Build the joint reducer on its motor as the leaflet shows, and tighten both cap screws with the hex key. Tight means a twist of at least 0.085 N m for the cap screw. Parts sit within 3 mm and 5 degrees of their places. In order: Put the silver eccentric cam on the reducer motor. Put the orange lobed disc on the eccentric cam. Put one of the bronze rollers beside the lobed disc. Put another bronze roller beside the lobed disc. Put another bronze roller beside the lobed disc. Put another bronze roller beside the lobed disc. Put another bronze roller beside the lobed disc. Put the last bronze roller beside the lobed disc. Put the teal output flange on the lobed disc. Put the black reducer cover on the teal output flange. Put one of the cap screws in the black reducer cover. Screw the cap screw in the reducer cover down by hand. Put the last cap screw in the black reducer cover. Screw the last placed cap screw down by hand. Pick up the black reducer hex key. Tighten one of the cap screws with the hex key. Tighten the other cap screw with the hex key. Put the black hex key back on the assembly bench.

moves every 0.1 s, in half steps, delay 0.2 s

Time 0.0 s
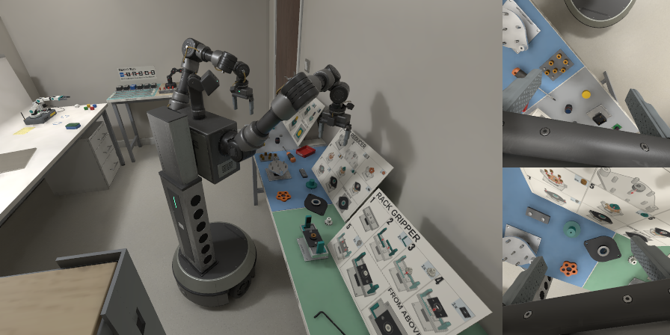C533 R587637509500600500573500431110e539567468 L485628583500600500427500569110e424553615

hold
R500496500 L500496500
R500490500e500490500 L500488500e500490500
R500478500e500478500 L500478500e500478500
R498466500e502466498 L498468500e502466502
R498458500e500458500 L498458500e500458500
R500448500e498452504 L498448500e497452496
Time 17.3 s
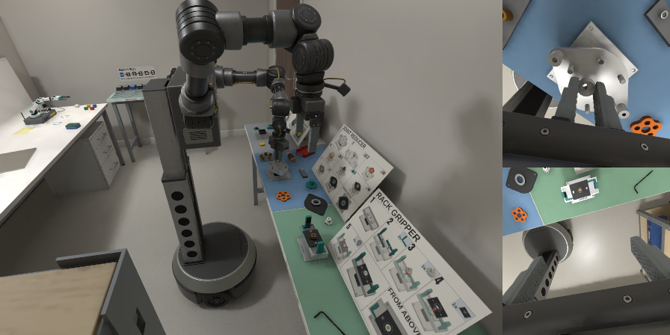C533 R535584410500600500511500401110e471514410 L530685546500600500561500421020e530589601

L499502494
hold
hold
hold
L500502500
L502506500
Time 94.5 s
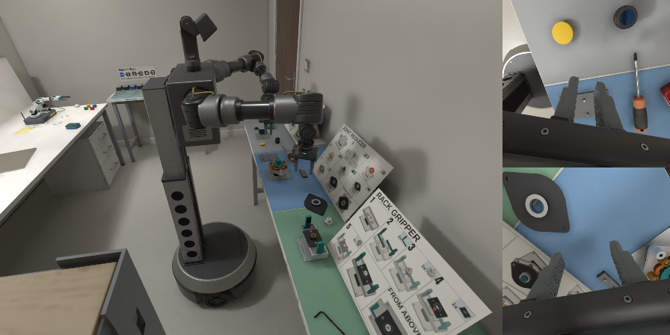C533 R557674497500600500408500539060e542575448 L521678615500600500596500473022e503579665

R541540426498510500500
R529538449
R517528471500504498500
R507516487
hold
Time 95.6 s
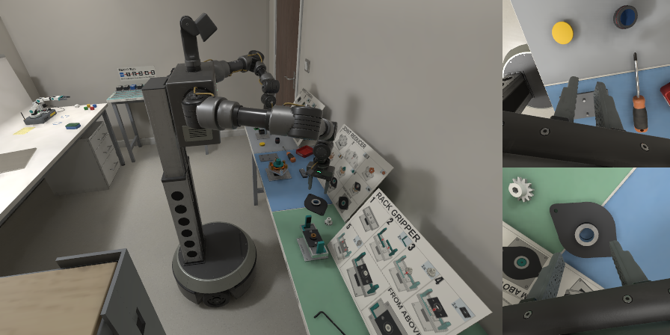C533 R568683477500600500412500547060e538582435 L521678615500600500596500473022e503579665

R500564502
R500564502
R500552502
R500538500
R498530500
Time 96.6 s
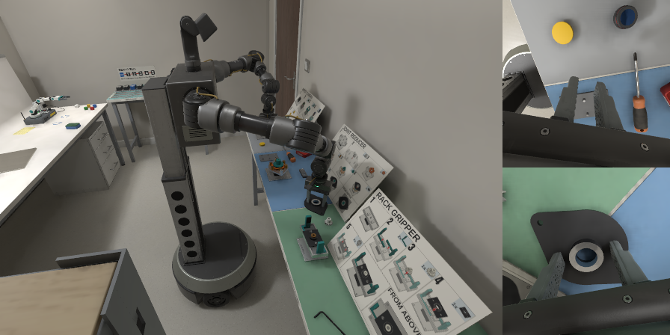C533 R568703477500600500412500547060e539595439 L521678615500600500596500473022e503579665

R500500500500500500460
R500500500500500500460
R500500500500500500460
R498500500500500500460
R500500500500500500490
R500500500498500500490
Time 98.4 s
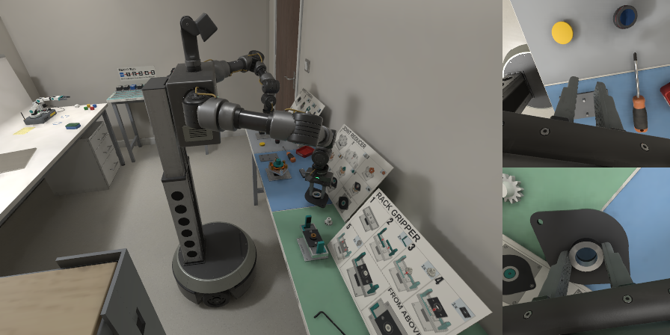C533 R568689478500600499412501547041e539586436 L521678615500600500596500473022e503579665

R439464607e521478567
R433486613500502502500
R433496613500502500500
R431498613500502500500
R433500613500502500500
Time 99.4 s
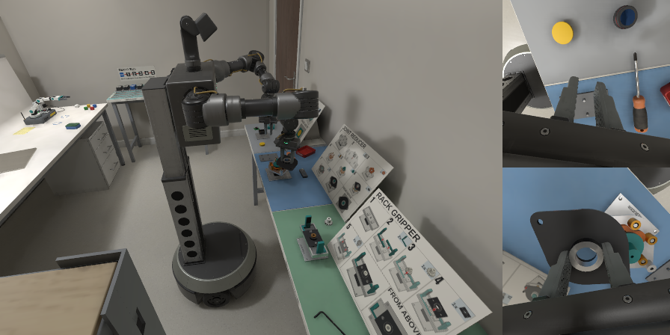C533 R538674530500600500414500551041e545581475 L521678615500600500596500473022e503579665

R483524527e493502537
R496516507
hold
hold
hold
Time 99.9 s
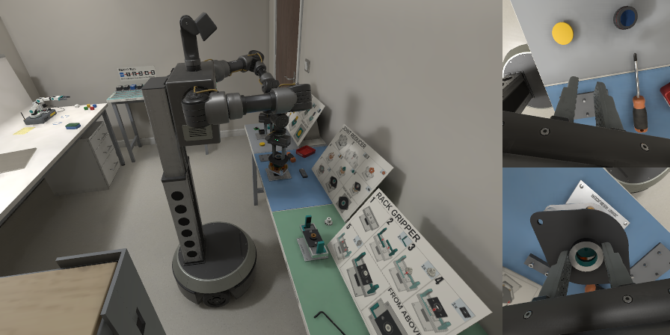C533 R530678543500600500415500552041e542581491 L521678615500600500596500473022e503579665

hold
hold
R500500500
R498500500
hold
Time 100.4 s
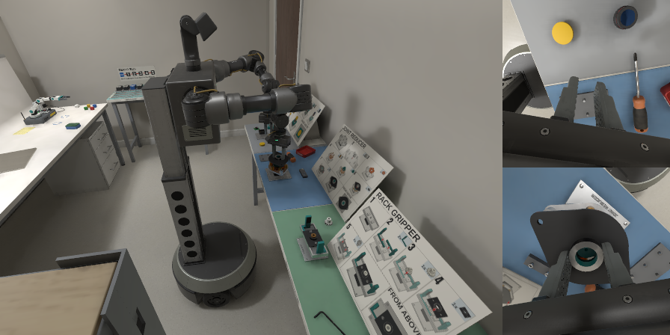C533 R530678543500600500415500552041e542581490 L521678615500600500596500473022e503579665

R498500500
hold
R500502500
R500502500
R500502500
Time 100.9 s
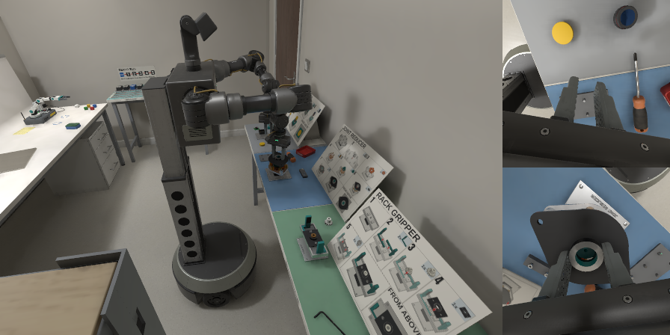C533 R530679543500600500414500552041e542581491 L521678615500600500596500473022e503579665

R500502500
R498502500
R498504500
R500506500
R500512498
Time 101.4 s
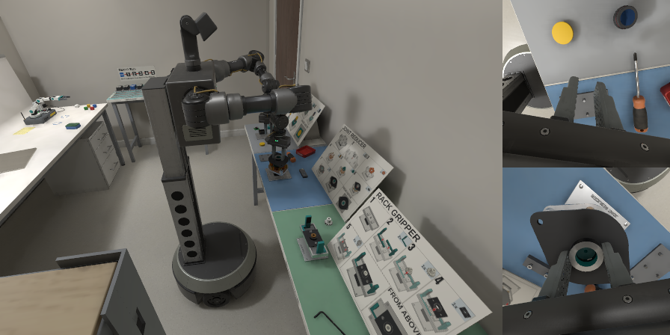C533 R530679543500600500415500552041e542582491 L521678615500600500596500473022e503579665

R500516498
R500518498
R500510500
R498510500
R498510500
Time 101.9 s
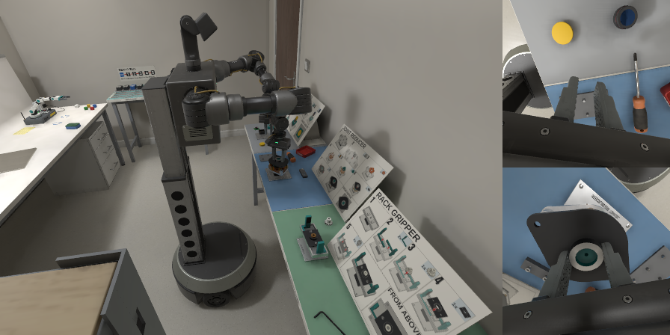C533 R530682543500600500414500552041e542584491 L521678615500600500596500473022e503579665

R500510500
R500510500
R500510500
R500506500
hold
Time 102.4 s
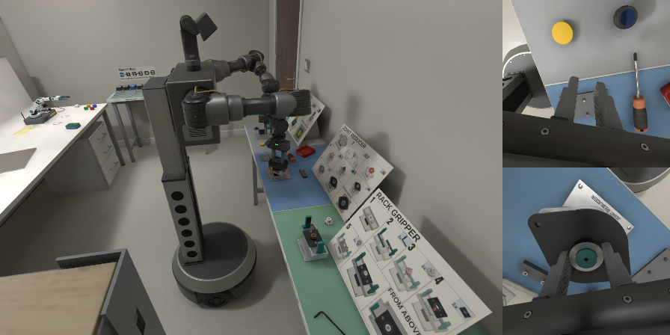C533 R530685543500600500415500552040e542586491 L521678615500600500596500473022e503579665

hold
R500500498500506500500
R500500498500510500500
R500500498500510500500
hold
hold
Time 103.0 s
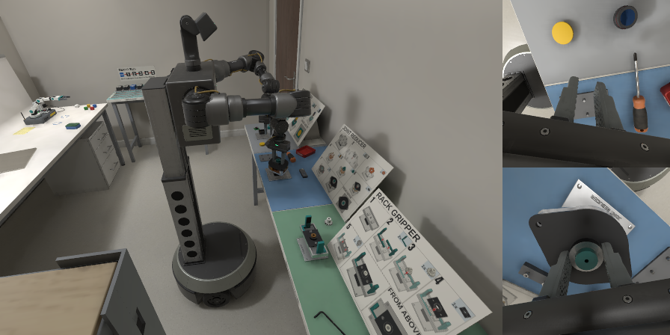C533 R530685543500600500416500555040e542587491 L521678615500600500596500473022e503579665

hold
R498500500500500500512
hold
hold
hold
R500500500
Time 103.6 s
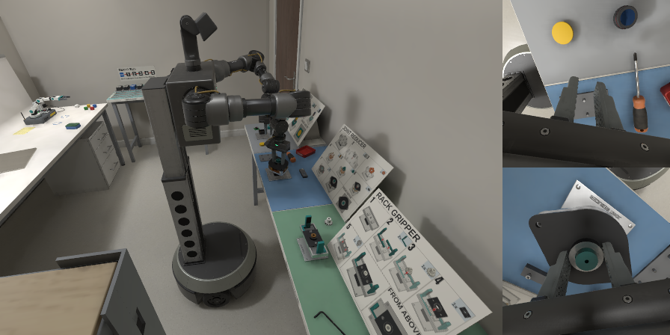C533 R530685542500600500418500557050e542587491 L521678615500600500596500473022e503579665

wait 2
R500480500
R502458499500500500468
R522438495
R546434490
R582454483
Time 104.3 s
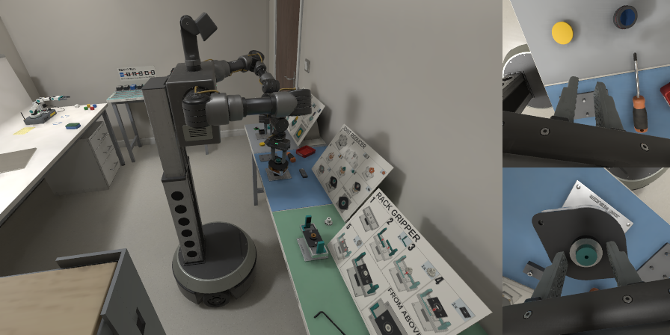C533 R530682542500600500418500557052e542584490 L521678615500600500596500473022e503579665

R609482477
R624504474
R619518475
R593546481
R556570489
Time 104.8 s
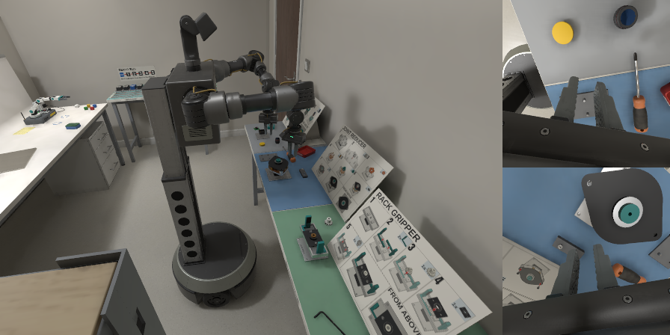C533 R551673538500600500418500557020e544577484 L521678615500600500596500473022e503579665

R524570494
R509552498
R500528500
hold
hold
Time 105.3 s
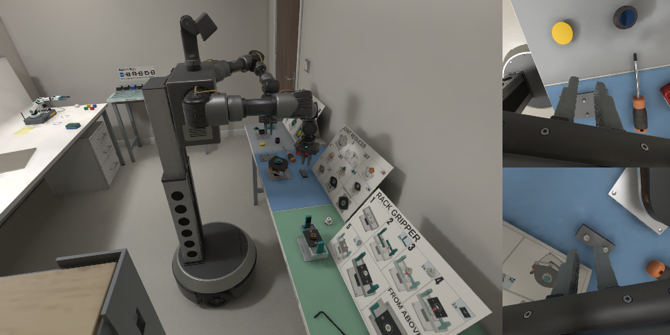C533 R565686535499600500418500557020e543587487 L521678615500600500596500473022e503579665

hold
hold
R500520500
R500540500
R498550500
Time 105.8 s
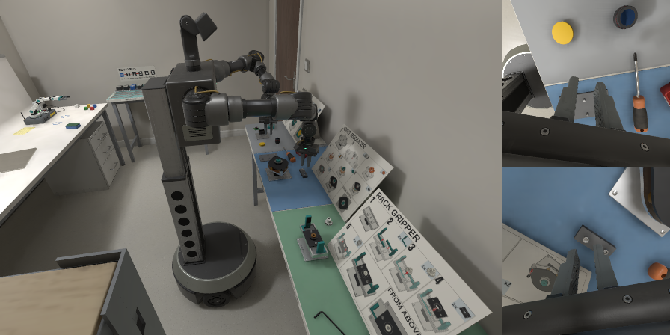C533 R565688535500600500418500557020e543587487 L521678615500600500596500473022e503579665

R500544500
R498538500
R498530500
R500518500
hold
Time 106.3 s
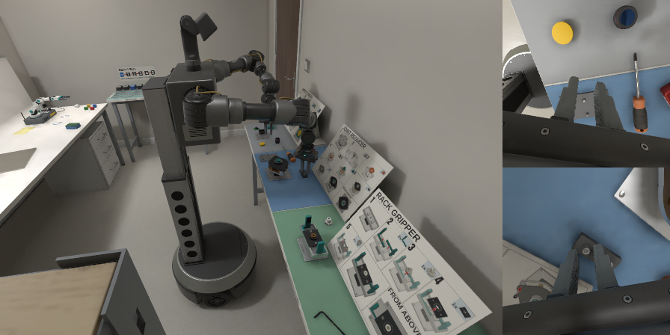C533 R565698535500600500418500557020e542595489 L521678615500600500596500473022e503579665

hold
hold
R500498500500500500480
hold
hold
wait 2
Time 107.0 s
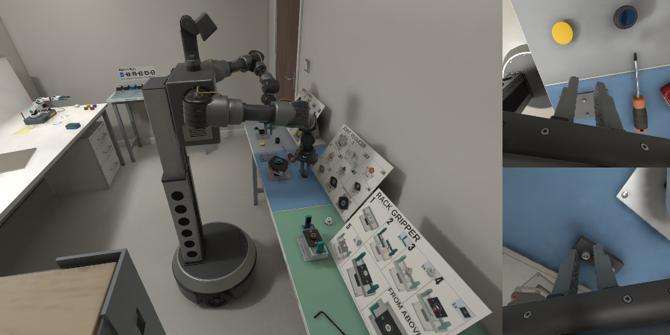C533 R565700535500600500418500557013e541597490 L521678615500600500596500473022e503579665

hold
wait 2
R500480498
R499456498
R496422499e511436482
R488404497500494500500
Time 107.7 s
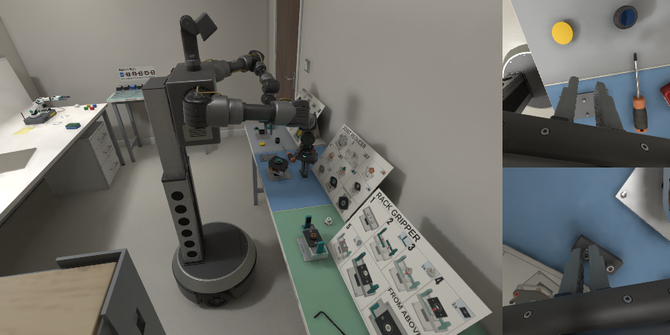C533 R565698535500600500418500557009e542596490 L521678615500600500596500473022e503579665

R475412492500462500500
R457436490500426500500
R444466484500400502500
R436484482500388502500
R433496480500386502500
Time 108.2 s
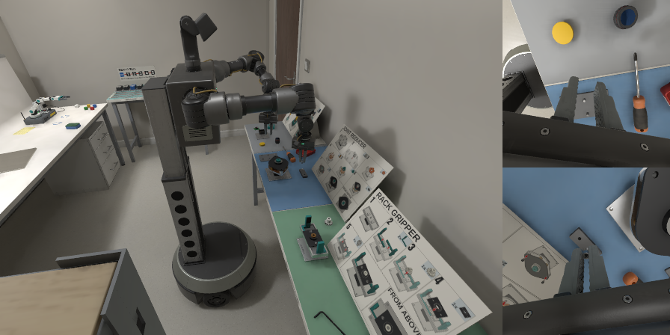C533 R559679534501600500403501525009e544579484 L521678615500600500596500473022e503579665

R431498481500386500500
R431502481500386500500
R431504481500386500500e496472507
R436508482498390501500e499492504
R446510485498398501500e500508502
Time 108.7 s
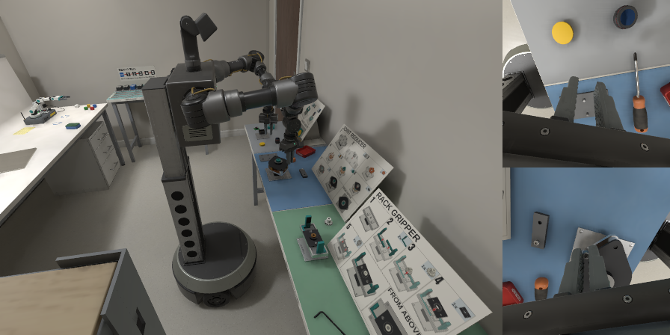C533 R542678529501600500427501431009e543570481 L521678615500600500596500473022e503579665

R465518490500420502500
R487518495500444500500
R498514500500472500500
R500506500500490500500
hold
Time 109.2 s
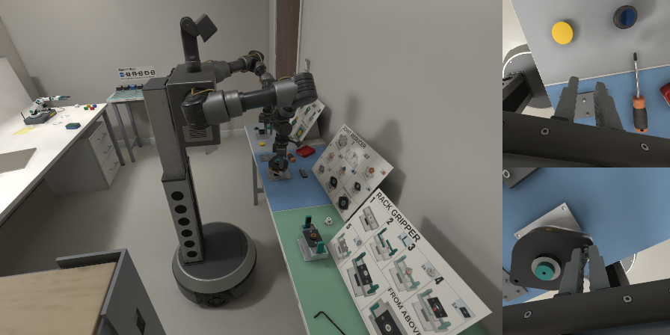C533 R532682526500600500490500401009e543570482 L521678615500600500596500473022e503579665

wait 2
R502500500
hold
R502502500
R500504500
R500508500
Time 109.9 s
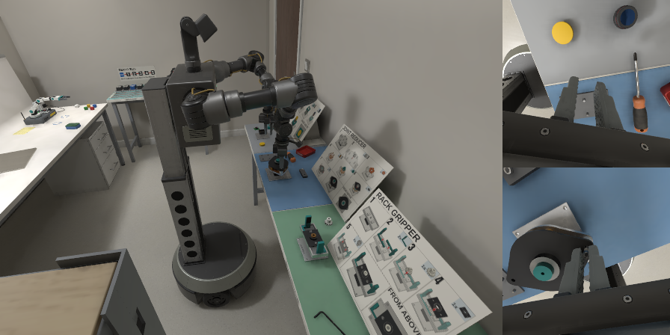C533 R533682526500600500491500400009e543571482 L521678615500600500596500473022e503579665

R500510500
R500510500
R498510500
R498508500
hold
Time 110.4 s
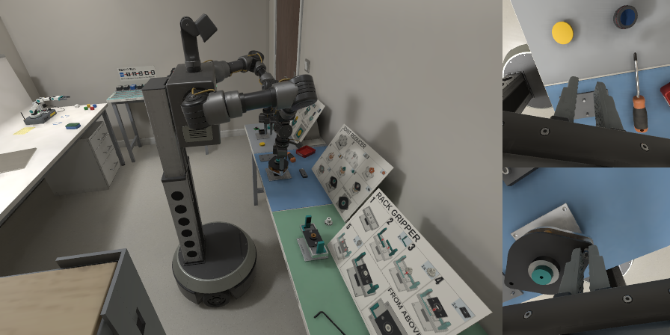C533 R533684526500600500491500400009e543572483 L521678615500600500596500473022e503579665

hold
R500502500500532500500
R500502500500568500500
R500500500500596500500
R500500500500610500500
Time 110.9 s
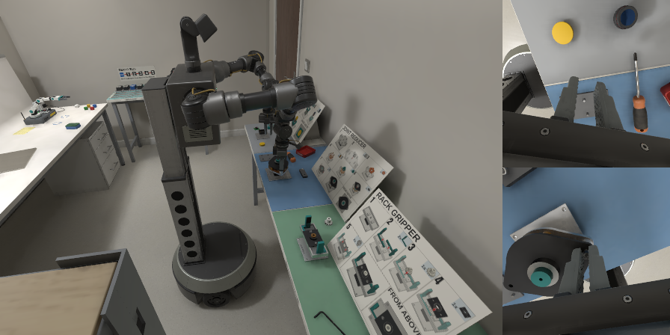C533 R533685526500600500485500401009e544573482 L521678615500600500596500473022e503579665

R500500500500618500500
R500500500500620500500e504518484
R500500500500620500500
R500502500500620500500
R500500500500618500500
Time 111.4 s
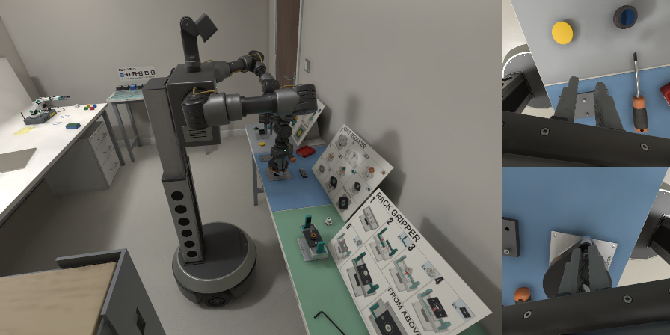C533 R532685526500600500411500455009e544579479 L521678615500600500596500473022e503579665

R500500500500620500500e501522488
R500500500500620498500
R500500500500620498500
R500502500500618500500e500518492
R500502500500618500500
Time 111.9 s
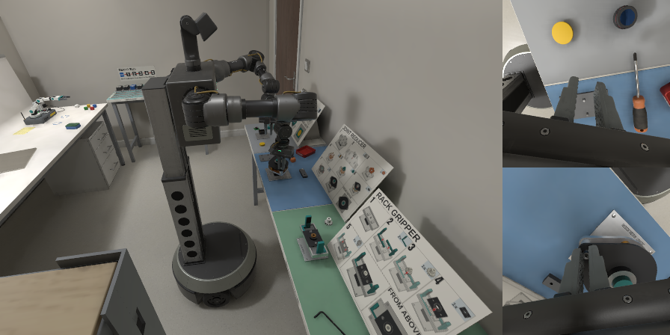C533 R532685526500600500417500555009e545585476 L521678615500600500596500473022e503579665

R500502500500618500500
R500500498500618500500
R500500498500620500500e500504500
R500502498500620500500e501492506
R500502498500618500500
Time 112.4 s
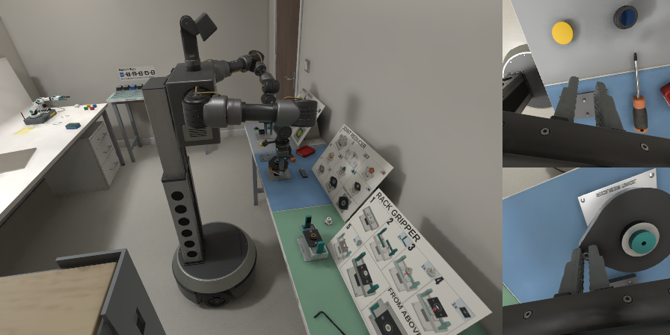C533 R532685526500600500506500600009e544590473 L521678615500600500596500473022e503579665

R500502498500616500500e499510496
R500502498500618500500e500500502
R500500498500618500500
R500502498498620500500e500506502
R500502498500620500500e501492506
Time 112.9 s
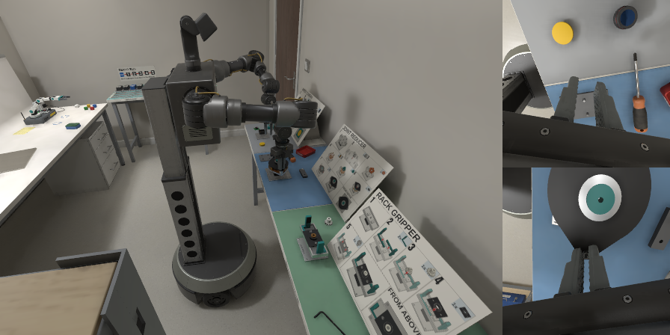C533 R532685526500600500589500545009e544590473 L521678615500600500596500473022e503579665

R500502498500620500500
R500502498500616500500
R500500498500604502500e499512498
R500500498500588500500
R500500498500552500500
